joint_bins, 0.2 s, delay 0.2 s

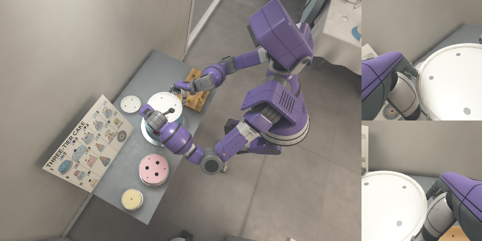R joints 70 -4 -66 101 3 -102 96, 465 165 935, 13 35 -93, 94 -34 0, 62, tips 13 -9 123, 12 93 124, 6 43 74, -10 40 66. L joints 47 49 -5 96 70 -77 -5, 519 321 935, -7 -21 -98, -94 34 -1, 60, tips 9 3 124, 13 -100 125, 6 -44 68, -10 -41 60. Torso joints 443. Base. Camera 244 727 1901, 13 -42 -90, -89 -45 8

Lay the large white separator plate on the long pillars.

129 129 125 127 129 130 131 121 127 132 128 128 126 128 128 128 125 128 128 126 127 128 129 127 128 129 127 121 128 128 128 128 128 128 128 128 128 128 128 128 128 128 128 128
